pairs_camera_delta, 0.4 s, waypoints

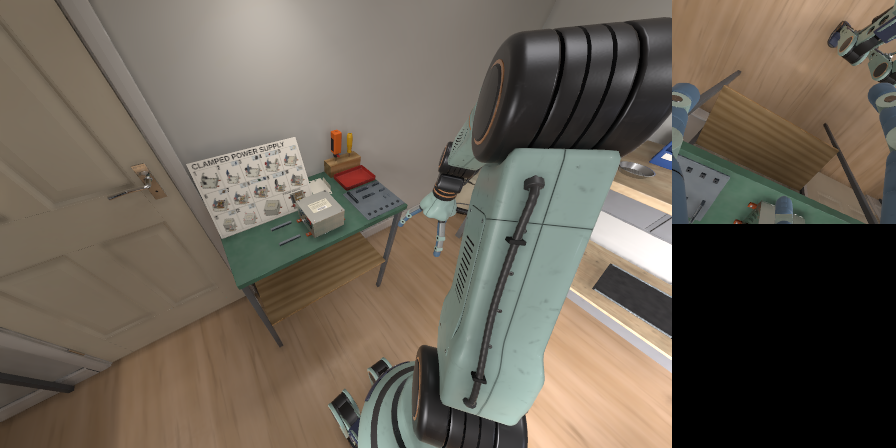R 286 23 704, 0 68 73, -82 41 -39, 142, tips 0 -82 147, 71 41 147, -71 41 147. Base. Camera 701, 0 -68 -73

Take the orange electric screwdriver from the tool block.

position x=+0 y=-42 z=-43 rotation rx=+0.2 ry=+0.0 rz=+0.0
